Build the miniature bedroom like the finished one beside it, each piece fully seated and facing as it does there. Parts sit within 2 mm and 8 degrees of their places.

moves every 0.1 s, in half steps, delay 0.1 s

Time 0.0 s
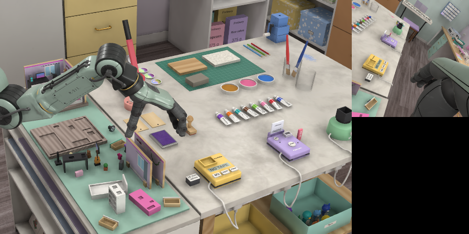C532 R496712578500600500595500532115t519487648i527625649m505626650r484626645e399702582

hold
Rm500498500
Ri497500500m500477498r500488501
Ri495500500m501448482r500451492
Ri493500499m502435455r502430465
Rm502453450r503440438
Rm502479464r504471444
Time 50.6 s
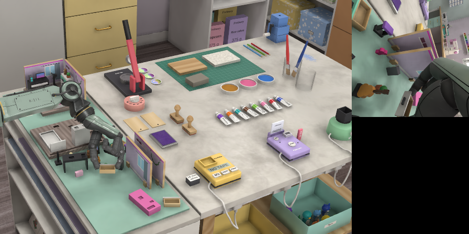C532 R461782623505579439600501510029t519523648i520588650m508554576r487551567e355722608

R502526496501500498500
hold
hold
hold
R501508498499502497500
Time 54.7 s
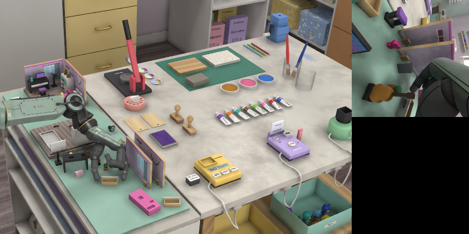C532 R461789624506577436600499508043t520513648i519599650m508553589r487549580e357721611

Rt500502500i500498500
Rt500506500i500495500
hold
Rt500505500i500495500
Rt499504500i500495500
Ri500495500
Rt500499500i500499500
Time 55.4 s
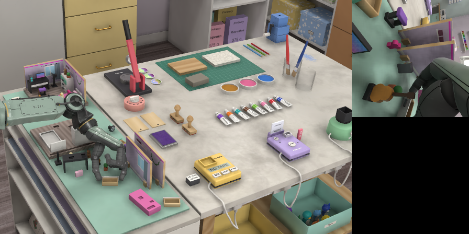C532 R461789624506577436600499508034t520519648i519593650m508553589r487549580e357721610

Rt501503500i501496500m500500499r500500499
Rt501507499i501493499m500500496r500500496
R500500500499500502500t501508499
Rt500509499i500492499m500500496r500500496
R500496500m500500496r500500497
R500492500m500500496r500500497
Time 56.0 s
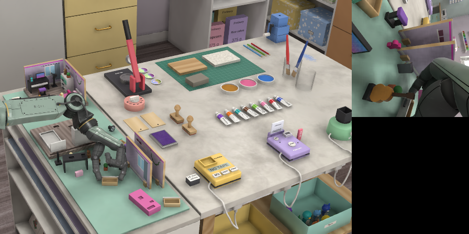C532 R461789624505576436600500508032t520520648i520591650m508553585r487549576e357721611

R500490500t501508499i501492499m500500496r500500497
R501490498m500500496r500501497
hold
R500498500m500500497r500501497
hold
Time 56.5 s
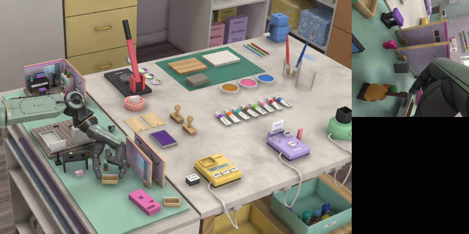C532 R461787623505576436600500508032t520521648i519591650m508553579r487550571e357721610

Rt500508499m500501497r500501497
R500496500
R498476504
R493450510500498500500
R482424527498494499500
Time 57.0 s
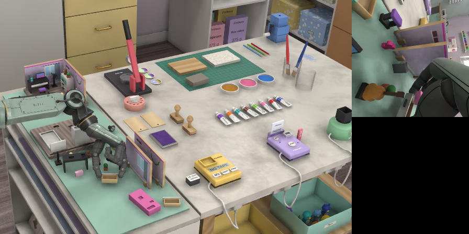C532 R461783624505577436600500508033t520521648i519591650m508554575r487551568e356722610

R468410547497488501500
R452414570496482500500
R443424588496478500500
R436442598493476501500
R433454603493474501500
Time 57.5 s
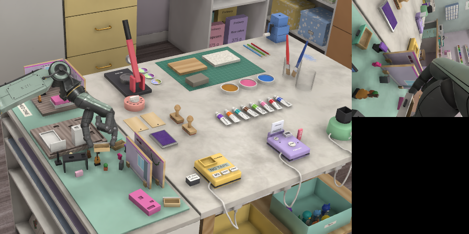C532 R451763639515575436598499522033t520521648i519591650m508554575r487551568e350723609

R430466606496474500500
R429478608496474500500
R429500608494474499500
R430526606496474500500
R439560592496476500500
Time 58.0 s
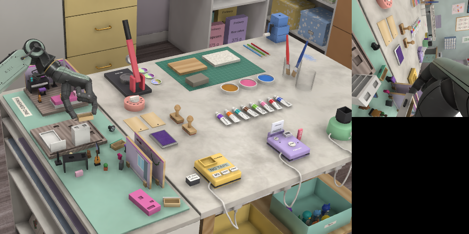C532 R431756671534571438588500548033t520521648i519591650m508554575r487551568e345722615

R451590572496478500500
R468602547499484502500
R483598525502490501500
R493578510502494501500
R496556503
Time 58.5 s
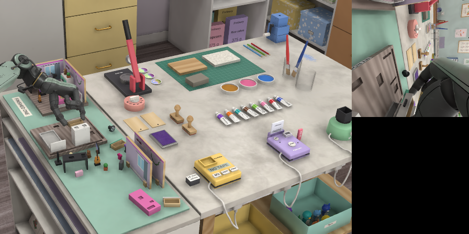C532 R422777685543568441580501560033t520521648i519591650m508554575r487551568e345722619

R502532496
R507516490
R508506488
R505502489
R504500493
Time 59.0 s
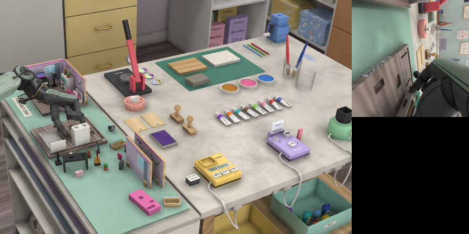C532 R423785684543569442579502561033t520521648i519591650m508554575r487551568e345722619

hold
hold
R502500496501498498500
R504500493
R504500491
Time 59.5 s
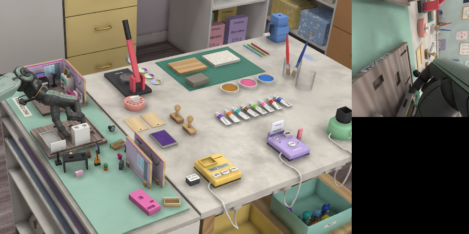C532 R424785682544569443579501562033t520521648i519591650m508554575r487551568e344722617

R503500495
hold
hold
R501500498502500501500
Rt499508499r500501500
R502500496504500502500
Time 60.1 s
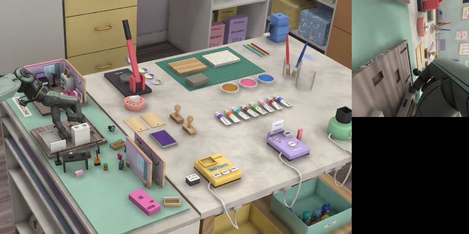C532 R424786682544570443579501562033t520521648i519591650m508554575r487551568e344722616

R503498495507502504500
R504496496506504505500
R504498496504504504500
R504498497
hold
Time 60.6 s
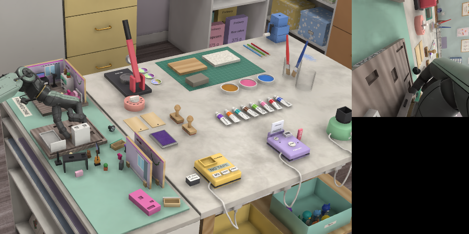C532 R425785681540574446580500560033t519521648i519591650m508554575r487552568e344723614

hold
hold
R504498496504506500500
R509498491508510502500
R511498487
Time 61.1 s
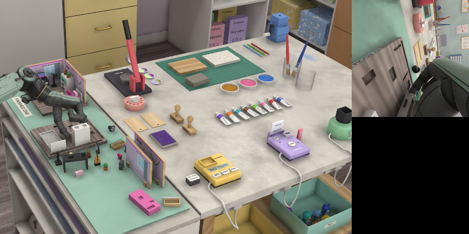C532 R426785680538576447582499557033t519521648i519591650m508554575r487552568e344723614

R509500487
R504500491
R502500496
hold
hold
Rt501504500i501496500
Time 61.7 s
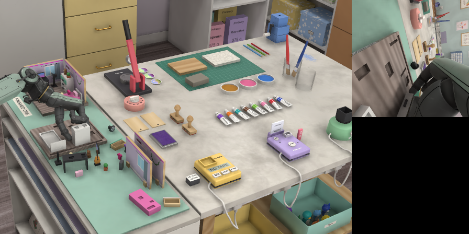C532 R427785677537576447583499556033t519521648i519591650m508554575r487552568e344723613

Rt500501500i500499500
Rt500499500i500501500
hold
Rt500499500i500501500
Rt500499500i500501500
Rt500496500i500504500
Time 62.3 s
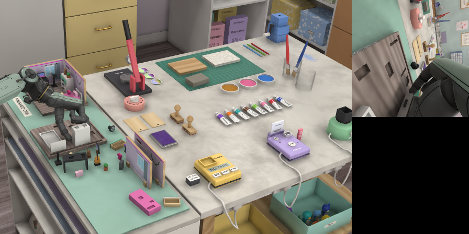C532 R427785677537576447583499556036t519519648i519593650m508554575r487552568e344723613

hold
Rt500498500m500499504r500499503
Rm500498508r500499506
R498500504m500499510r500499506
R492498512m500499508r500499507
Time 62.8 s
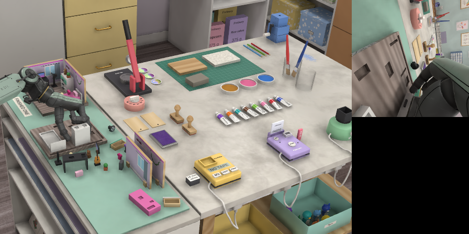C532 R427785678537576447583499556039t519516648i519597650m508552583r487550573e344723613

R488498519m500500506r500499506
R488500521t501500500r500498505
R490500515
R495500506m500500501
hold
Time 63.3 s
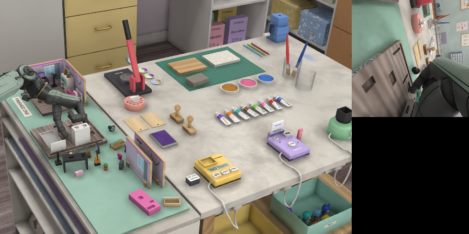C532 R424785682537576447583499556039t519516648i519597650m508552589r487548579e345722616

hold
R503500499501510498500t500503500i500496500
R504500500503516495500t500507500i500493500
R504500502502512496500t500510500i500490500
R501500498t500511500i501489500
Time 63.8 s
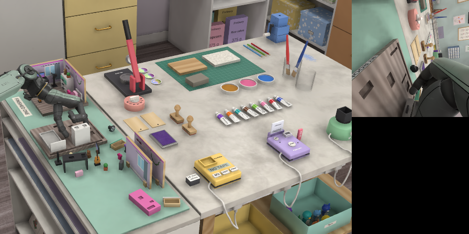C532 R425785682535576445587496550033t520520649i519592650m508552589r487548579e346722618

Rt500510500i501493500
R502500496t500508500i501494500
Rt500502500i500496500
R501500498t500499500i500499500
R501500498t500502499i500495499m500500499r500500499
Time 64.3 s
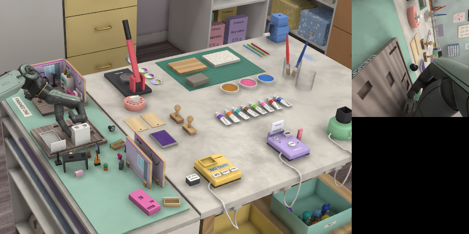C532 R425785681534576445587496549016t519531649i520581650m508552589r487548579e346722619

R502500496t500501500i500498500m500501501r500500501
R504500493i500498500m500501500r500500501
R504500491t500504499i500496499m500500499r500500499
R506500492t500499500i499500500m499500500r500501500
R505500494t500500501i500501500m500500501r500501500
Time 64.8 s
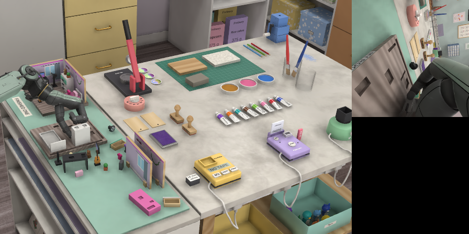C532 R426785679534576445587496549012t520534648i521577649m508552588r487548579e346722617

R503500495t500499501r500500501
R503500495i500502500
hold
Ri499502501
hold
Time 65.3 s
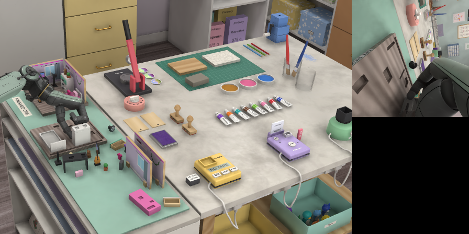C532 R427785679535576445587496549014t520532649i521578649m508553590r487548580e346722617

Ri499503501
hold
hold
hold
hold
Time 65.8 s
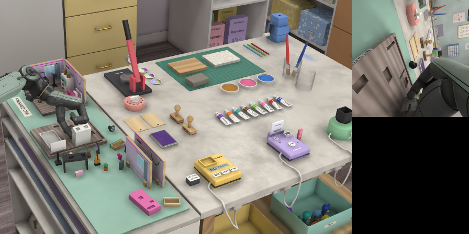C532 R427785679535576445587496549015t520532649i520580650m508553590r487548580e346722617

hold
hold
hold
Ri499501500
hold
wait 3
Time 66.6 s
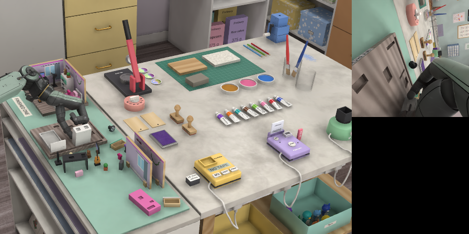C532 R427785679535576445587496549015t520533649i520580650m508553590r487548580e346722617

hold
hold
R500500500
R498498504t500497500i499504500
R494494508t500493500i499508499
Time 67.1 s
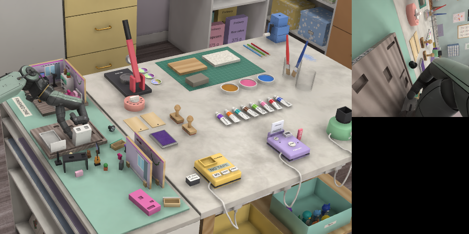C532 R427785679535576445587496549015t520533649i520580650m508553590r487548580e346722617

R494474508t500490500i499510500
R498450504t500489500i500510500
R506422496502502501500t500489500i500510500
R516406486505504503500t500490500i500509500
R545420460506508505500
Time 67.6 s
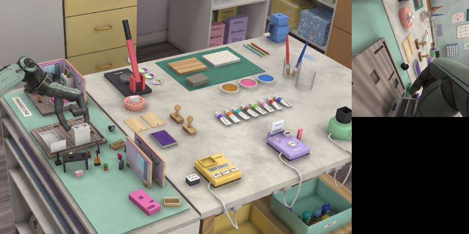C532 R427771679534577445587496548036t520518649i519595650m508553590r487548580e345722615

R574446432506510505500
R590470417507510504500
R594484415509510504500
R593490412511512505500
R595490413512514504500
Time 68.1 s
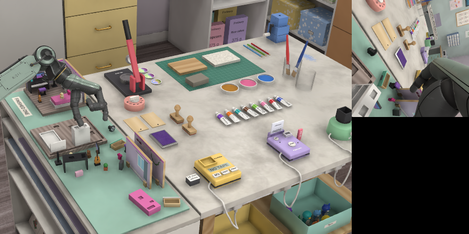C532 R445761662525582449591497541043t520513649i519599650m508553590r487548580e348723611

R594490415512514504500
R595490413512512504500
R595492413512512504500
R595492413513514502500
R595490413514514503500
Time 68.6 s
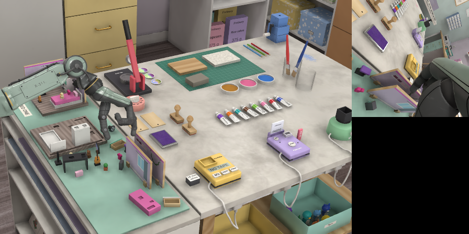C532 R470758639515589456596499529043t520513649i519599650m508553590r487548580e360721610

R595490413514512503500
R595490413513512502500
R593494412511512501500
R593500412511512501500
R588514417511510501500
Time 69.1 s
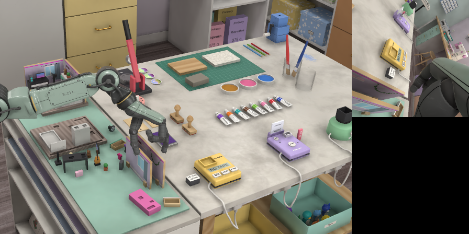C532 R496756615507594466599499517043t520513649i519599650m508553590r487548580e380714607

R569546438509508500500
R545578460507508499500
R524590478505506498500
R508590493
R499578502501500498500
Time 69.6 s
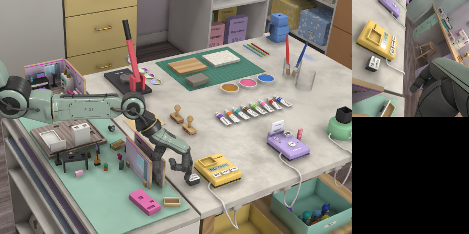C532 R512771600503596474600500509043t520513649i519599650m508553590r487548580e395705602

R498560504
R498534504501500498500
R498514504
hold
hold
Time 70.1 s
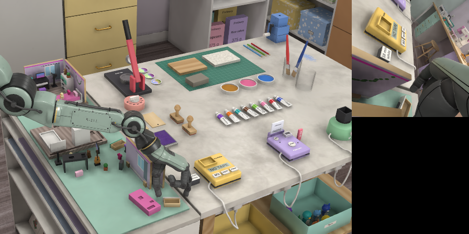C532 R512784600503597474600499508043t520513649i519599650m508553590r487548580e398703602

R500512500
R500522500
R500524500
R499518502
R499510502
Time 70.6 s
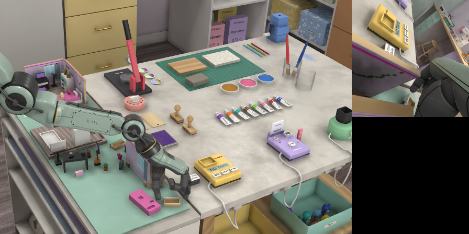C532 R512788600503597474600499508043t520513649i519599650m508553590r487548580e400702602

hold
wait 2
Rt500505500i500497500
Rt500507500i500496500
Ri500495500
Rt500504500i500495500
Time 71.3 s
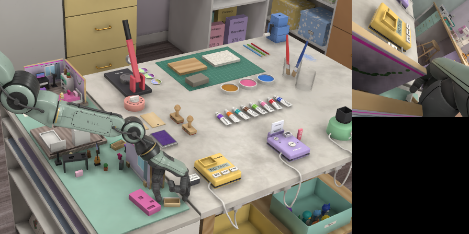C532 R512789600503597474600499508037t519518649i519596650m508553590r487548580e400702602

Rt500504500i500495500
Ri500495500
Rt500500499i500498500
Rt501504499i501495499m500500498r500500498
Rt501507499i501492499m500499496r500500496
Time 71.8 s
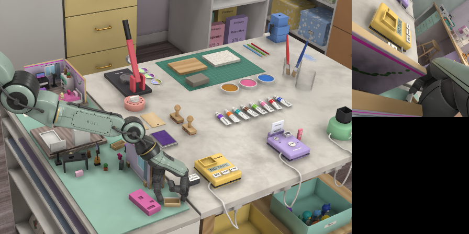C532 R512789600503597474600499508034t519520649i519592650m508553590r487548580e400702602

Ri501493499
R500496500t500509499i500493499m500500496r500500496
R500492500i501493499m500500496r500500497
R500490500m500500496r500500497
R498492499m500500496r500500497
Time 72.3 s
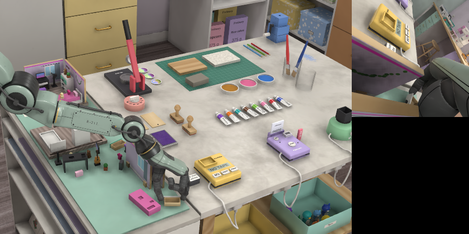C532 R512788600503597474600499508032t519521648i519591650m508552583r487549574e400702602

R500494500
R500496500m500500496r500501497
hold
Rm500501497r500501497
hold
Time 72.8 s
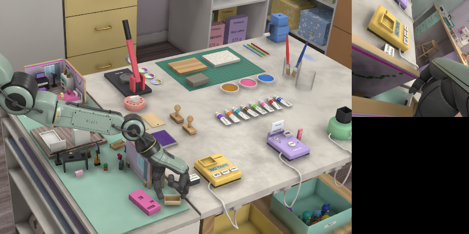C532 R512787600503597474600499508032t519521648i520591650m508552578r487550570e399703602

R497488501m500501498r500501498
R495466502
R488448505
R478438509498498499500m500501500r499501499
R467436513497496501500
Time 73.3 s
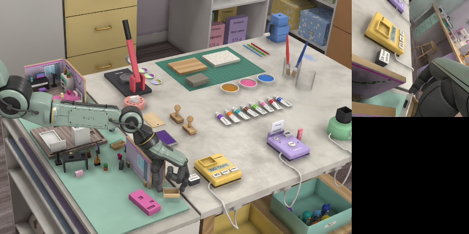C532 R510778601504597474600498509032t519521648i520591650m508553576r487551568e395706602

R457438519497494501500
R446442524499494502500
R436448531499492502500
R425450539497490501500
R411452549496488500500
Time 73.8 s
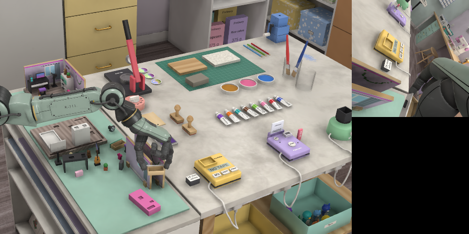C532 R496762607506596473599498515033t519521648i520591650m508554576r486551567e380714603

R402458558495486502500
R398466566495486502500
R400474571495484502500
R402478576497484501500
R404482582497484501500
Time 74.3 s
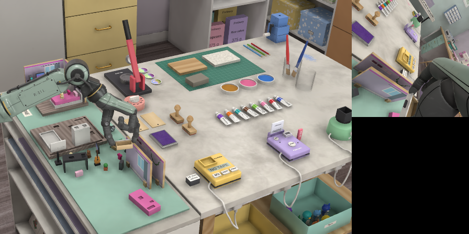C532 R469752625511595470596498529033t519521648i520591650m508554576r486551567e358722604

R405488587495482502500
R411492590496484500500
R415496594497484501500
R420504599497484501500t501508499
R422512602496484500500
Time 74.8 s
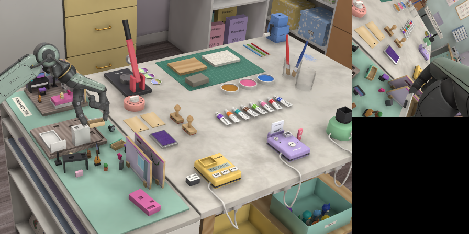C532 R444748649517593469590498544033t519521648i520591650m508554576r486551567e344724603

R428524605497484501500
R435536604498486499500
R445556598498488499500
R454578589500488500500
R464588567500492500500
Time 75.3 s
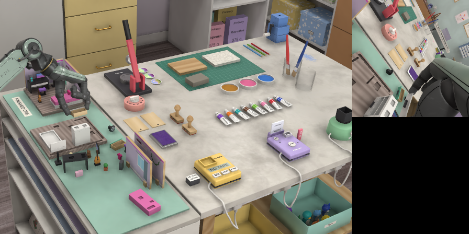C532 R427759677523592468583499555033t520521648i520591650m508554576r486551567e342724606

R479588543500494500500
R490578524502496501500
R496560509
R501538498
R504520491
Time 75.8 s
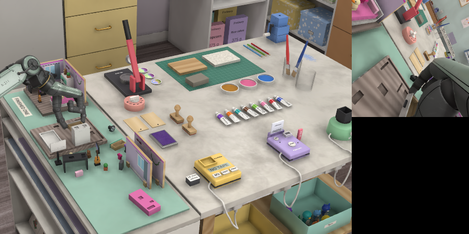C532 R422779685524592468581499558033t520521648i520591650m508554576r486551567e343723608

R508510488
R507504490
R505500494
hold
R500500500
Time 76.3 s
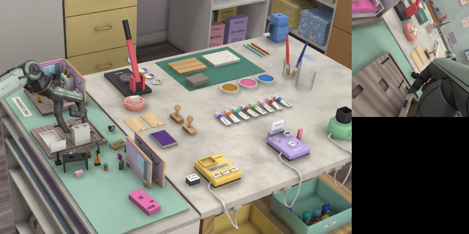C532 R424781683524592469581499558033t520521648i520591650m508554576r486551567e342724607

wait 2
R501500498
R503498495499502502500
R504498493
R503500495
R502500496
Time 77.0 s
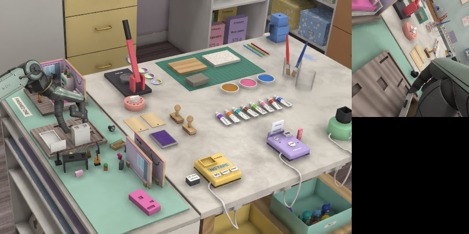C532 R424781682523592468582499558033t520521648i520591650m508554576r486551567e342724607

R501500498
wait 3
R501500498
R500502496
R503500495504502502500
R504498496507502504500
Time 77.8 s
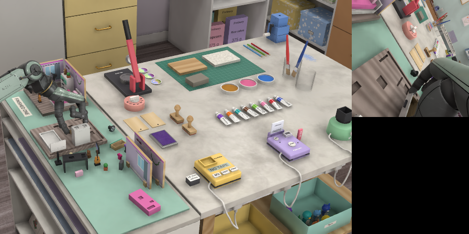C532 R425781681523592468582499558033t520521648i520591650m508554576r486551567e342724606

R504496496506504505500
R504498496506504505500
R504498497505502503500
hold
hold
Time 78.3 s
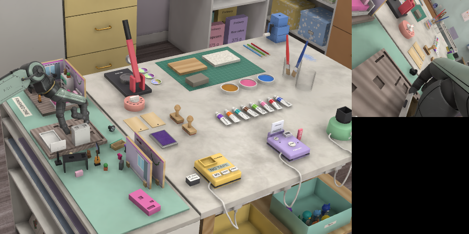C532 R426780680519594473583499555033t520521648i520591650m508554576r486551567e342724605

R504498493505500503500
R508496484509500504500
R509498482507500504500
R509498487
R507500490
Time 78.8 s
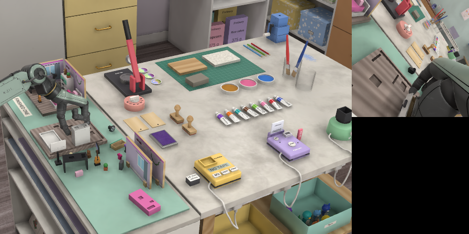C532 R427780678516596478583499555033t520521648i520591650m508554576r486551567e341724603

hold
R501500498
hold
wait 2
Rt501504500i500496500
Rt501500500i500499500
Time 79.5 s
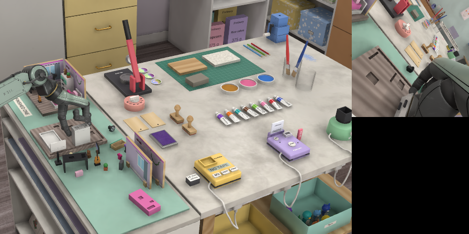C532 R428780676516596478583499555033t520521648i520591650m508554576r486551567e341724603

Rt500499500i500501500
hold
Rt499499500i500501500
Ri500501500
Rt500496500i500504500
